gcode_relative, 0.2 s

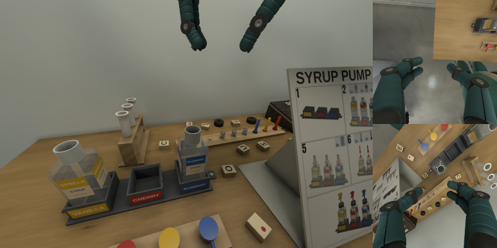R 383 -119 304, 4 3 -100, 61 79 5, 48, tips 0 -33 145, 12 32 147, -12 32 147. L 278 424 361, 0 0 -100, 0 -100 0, 47, tips 0 33 146, 12 -32 147, -12 -32 147. Base. Head -14 30. Camera 196 -21 286, 84 -21 -50, -25 -97 0

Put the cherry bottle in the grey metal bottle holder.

T1 G91 G1 X0.0 Y0.0 Z0.0 A0.0 B0.0 C0.0 S48.4
T2 G91 G1 X0.0 Y0.0 Z0.0 A0.0 B0.0 C0.0 S47.8
M100 (base) -3.6 -21.3 0.0
